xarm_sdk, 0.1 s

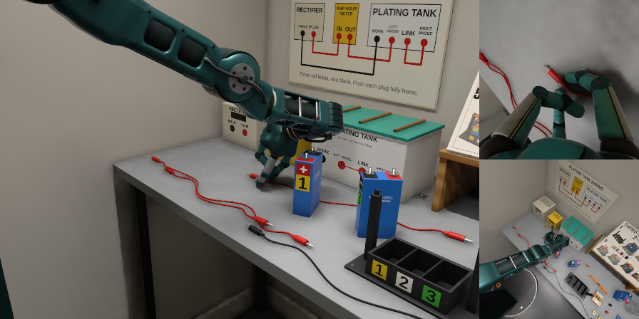R 568 22 20, -6 47 -88, 12 -87 -47, 32, tips 0 29 106, 18 11 152, -19 11 152. Base. Camera -183 -644 437, 67 66 -35, 70 -71 0
arm.set_servo_cartesian([568.4, 21.6, 19.8, -151.9, -0.3, 7.4])
arm.set_gripper_position(183)
arm.move_thumb(0.0, 29.4, 106.5)
arm.move_index(18.2, 10.5, 152.3)
arm.move_middle(-19.2, 11.1, 151.8)
base.move(0.0, 0.0, 0.0)

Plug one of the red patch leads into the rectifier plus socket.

arm.set_servo_cartesian([566.3, 22.6, 17.7, -151.9, 0.0, 7.5])
arm.set_gripper_position(242)
arm.move_thumb(0.0, 29.3, 106.5)
arm.move_index(23.6, 13.2, 155.0)
arm.move_middle(-27.1, 15.0, 154.8)
base.move(-0.1, 0.0, 0.0)
